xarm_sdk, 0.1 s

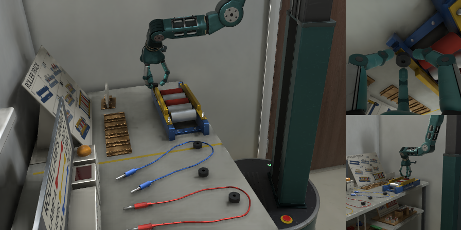R 464 -14 78, -1 -1 -100, -55 83 0, 41, tips 0 -29 152, 25 14 152, -25 14 152. Base. Camera 277 1278 603, 8 -88 -46, -100 -7 -5
arm.set_servo_cartesian([464.3, -14.4, 77.8, -179.7, -0.5, -146.5])
arm.set_gripper_position(234)
arm.move_thumb(0.0, -28.7, 152.2)
arm.move_index(24.8, 14.3, 152.2)
arm.move_middle(-24.8, 14.3, 152.1)
base.move(0.0, 0.0, 0.0)

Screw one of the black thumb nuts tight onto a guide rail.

arm.set_servo_cartesian([464.2, -13.3, 75.3, -179.9, 0.2, -144.7])
arm.set_gripper_position(138)
arm.move_thumb(0.0, -21.7, 150.2)
arm.move_index(15.8, 9.3, 149.2)
arm.move_middle(-15.8, 9.3, 149.1)
